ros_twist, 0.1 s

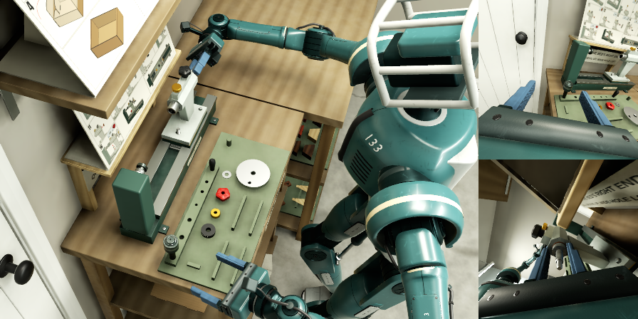R 529 -331 213, 29 96 1, 60 -17 -78, 33. L 445 257 196, 83 -49 -26, -51 -86 -1, 86. Base. Camera 407 776 1324, -1 -59 -80, -100 -3 4

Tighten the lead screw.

right_twist: {linear: {x: -0.002, y: 0.008, z: -0.001}, angular: {x: -0.59, y: -2.00, z: -0.01}}
right_gripper: {position: 0.040}
left_twist: {linear: {x: 0.000, y: 0.000, z: 0.000}, angular: {x: 0.00, y: 0.00, z: 0.00}}
left_gripper: {position: 0.086}
cmd_vel: {linear: {x: 0.000, y: 0.000}, angular: {z: 0.00}}
